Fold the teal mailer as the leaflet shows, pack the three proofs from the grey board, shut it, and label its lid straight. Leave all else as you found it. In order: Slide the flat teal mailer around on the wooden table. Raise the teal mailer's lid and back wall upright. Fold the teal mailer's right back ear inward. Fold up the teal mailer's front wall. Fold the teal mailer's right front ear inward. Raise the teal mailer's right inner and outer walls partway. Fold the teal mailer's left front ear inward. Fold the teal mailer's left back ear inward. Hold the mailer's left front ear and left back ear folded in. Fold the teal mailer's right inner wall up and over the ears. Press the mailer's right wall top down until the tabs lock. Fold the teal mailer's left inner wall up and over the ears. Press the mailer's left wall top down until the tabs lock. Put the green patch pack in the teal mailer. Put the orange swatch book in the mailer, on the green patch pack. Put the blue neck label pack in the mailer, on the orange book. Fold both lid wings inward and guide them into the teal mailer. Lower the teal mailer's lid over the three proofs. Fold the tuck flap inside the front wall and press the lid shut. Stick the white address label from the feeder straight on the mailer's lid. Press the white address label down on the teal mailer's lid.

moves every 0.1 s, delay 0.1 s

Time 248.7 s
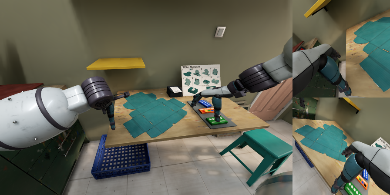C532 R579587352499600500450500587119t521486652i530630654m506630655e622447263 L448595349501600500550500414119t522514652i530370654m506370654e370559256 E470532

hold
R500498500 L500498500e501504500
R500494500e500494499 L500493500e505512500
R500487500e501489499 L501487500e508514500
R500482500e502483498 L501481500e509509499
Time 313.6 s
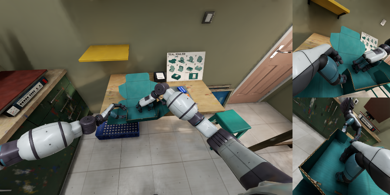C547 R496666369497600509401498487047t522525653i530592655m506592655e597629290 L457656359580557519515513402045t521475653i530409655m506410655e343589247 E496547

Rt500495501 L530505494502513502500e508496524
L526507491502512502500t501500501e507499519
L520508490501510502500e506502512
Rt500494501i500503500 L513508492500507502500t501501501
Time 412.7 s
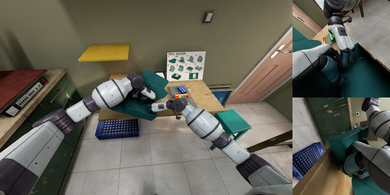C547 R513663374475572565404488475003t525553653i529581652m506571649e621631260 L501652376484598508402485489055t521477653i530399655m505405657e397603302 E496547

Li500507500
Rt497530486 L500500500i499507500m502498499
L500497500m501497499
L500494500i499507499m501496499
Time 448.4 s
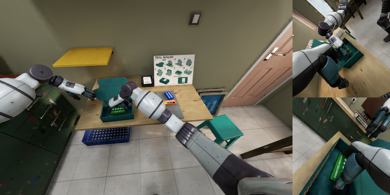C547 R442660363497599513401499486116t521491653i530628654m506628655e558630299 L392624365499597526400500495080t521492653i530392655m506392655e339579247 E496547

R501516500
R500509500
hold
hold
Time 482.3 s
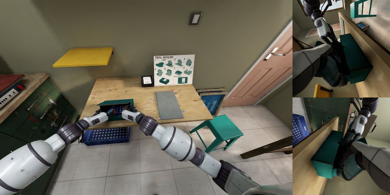C547 R468645359490536593401489493003t522535653i530556653m506559654e597646256 L423645355489536593402512484065t522484653i530402655m506395654e346603206 E496547

L500494484m500503500
L498492479m500503500
L493491477
Rt500501500 L483491480499499500500m500503500
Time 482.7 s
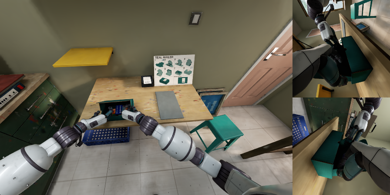C547 R468645359490536593401489493002t522536653i530557653m506560654e597646257 L423643348489536593402512484062t522483653i530402655m506399654e345601200 E496547

L471492487497498500500
L461492500494496501500
L456492512492494501500
L461492519490492501500
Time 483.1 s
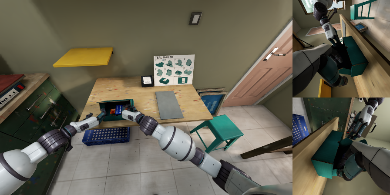C547 R468645359489536593401489493003t521535653i530557653m506560655e597646257 L411639343487540591402510481061t522483653i530402655m506402654e339589195 E496547

R500501500 L469492522489491502500
L481493524488490502500e495493526
L489494524487490502500e501510526
L494495524486490502500e508526527
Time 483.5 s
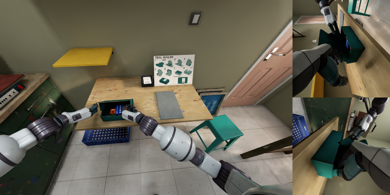C547 R468645359490536593401489493003t521535653i530557653m506560655e597646256 L397636352475553581405505468061t522483653i530402655m506402654e334578204 E496547

L495496524485489502500e513535530
L495494525485489502500e516535537
L495496526485489502500
L496495526485489502500
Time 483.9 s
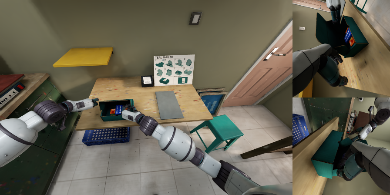C547 R468645359490536593401489494003t521535653i530557653m506560655e597646256 L394635361462568563412494454061t522483653i530402655m506402654e339591217 E496547

L498495526485488502500
L504496524485488502500
L511497522485489502500
L516497521485489502500
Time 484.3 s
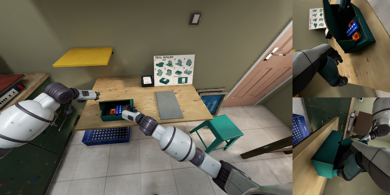C547 R468645358490536593401489494003t521535653i530557653m506560655e597646256 L393634371452579539420480443061t522483653i530402655m506402654e347601238 E496547

L519497520485488502500
L521498520485488502500
L521498520485489502500e529497554
L520499520485489502500e529492552
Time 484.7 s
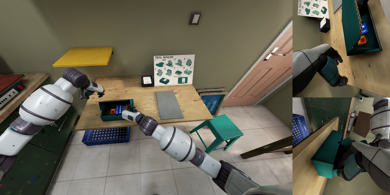C547 R468645358490536593401489494003t521535653i530557653m506560655e597646256 L401633378446583512431465437061t522483653i530402655m506402654e360605262 E496547

L519498520486489502500
R500501500500499500500 L524501519487490502500
L529503517488491502500
L537508513490492501500
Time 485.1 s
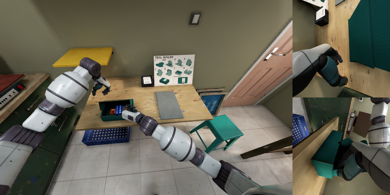C547 R468645359490536593401489493002t521535653i530557653m506560655e597646256 L410633385444582486442449436061t522483653i530402655m506402654e374603284 E496547

L544512510493494501500
L549516508494495501500
L549515507495496501500
L534510505497498500500
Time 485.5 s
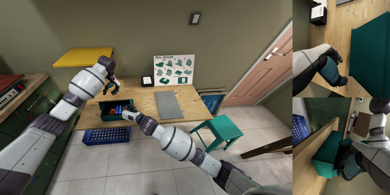C547 R468645359489536593401489493002t521535653i530557653m506560655e597646257 L428637390446578469449440438061t522483653i530402655m506402654e391604297 E496547

L514504502
Rm500499499
hold
hold
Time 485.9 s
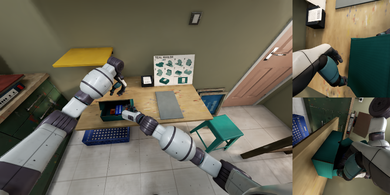C547 R468645359489536593401489493002t521536653i530557653m506560654e597646257 L437640391446577466450438439061t522483653i530402655m506402654e398605301 E496547

hold
hold
L500501500
hold
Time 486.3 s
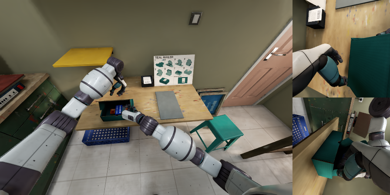C547 R468645358489536593401489493002t521536653i530557653m506560654e597646257 L437640391446577466450439439061t522483653i530402655m506402654e397605301 E496547

hold
hold
L500511495497500503500
L499522490495501504500
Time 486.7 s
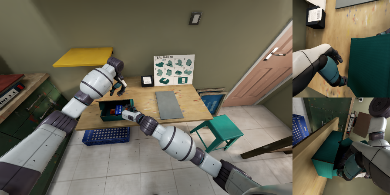C547 R468645359489536593401489493002t521536653i530557653m506560654e597646257 L437640391446577466450438439061t522483653i530402655m506402654e398605301 E496547

L500523489496501503500
L500514491498501502500
L500506494
hold
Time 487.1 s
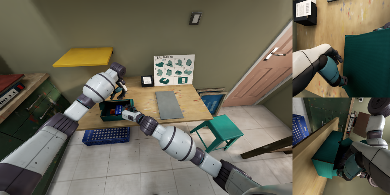C547 R468645359489536593401489493002t522535653i530557653m506560654e597646257 L436648386442572463452433443061t522483653i530402655m506402654e398607299 E496547

L500500500
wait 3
R501499500t500499500m500501500
hold
Rt500498500m500501500
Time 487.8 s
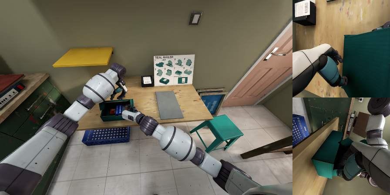C547 R468645359489536593401489493002t522535653i530557653m506560654e597646257 L436648386442573463452433443061t522483653i530402655m506402654e398608299 E496547

Ri500502501m500502500
Rt500497500i500505501m500504500
Rt500494500i500514502m500509500
Rt500492500i500517501m500515500
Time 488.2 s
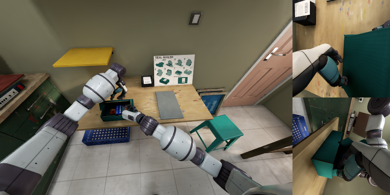C547 R468645359489536593401489493007t521533653i530558653m506562654e597646257 L436648386442573463452433443061t522483653i530402655m506402654e398608299 E496547

Rt500492500i500520501m500515500
Rt500496500i500515500m500514500
Rt500499500
Rt500502501m500504501
